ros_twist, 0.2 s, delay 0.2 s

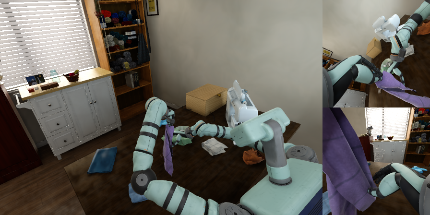R 663 102 168, 2 75 -66, 99 5 9, 22, tips 12 22 104, 18 57 106, 4 56 105. L 619 124 338, 16 -8 -98, -47 87 -14, 0, tips 12 -36 104, 18 -42 105, 2 -39 106. Base. Camera -24 540 845, 76 -44 -47, -54 -84 -8

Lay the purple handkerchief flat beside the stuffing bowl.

right_twist: {linear: {x: 0.041, y: 0.005, z: -0.001}, angular: {x: 0.00, y: 0.00, z: 0.00}}
right_gripper: {position: 0.022}
right_thumb: {thumb_x: 0.000, thumb_y: 0.000, thumb_z: 0.000}
right_index: {index_x: 0.000, index_y: 0.000, index_z: 0.000}
right_middle: {middle_x: 0.000, middle_y: 0.000, middle_z: 0.000}
left_twist: {linear: {x: 0.000, y: 0.000, z: 0.000}, angular: {x: 0.00, y: 0.00, z: 0.00}}
left_gripper: {position: 0.000}
left_thumb: {thumb_x: 0.000, thumb_y: 0.000, thumb_z: 0.000}
left_index: {index_x: 0.000, index_y: 0.000, index_z: 0.000}
left_middle: {middle_x: 0.000, middle_y: 0.000, middle_z: 0.000}
cmd_vel: {linear: {x: 0.000, y: 0.000}, angular: {z: 0.00}}
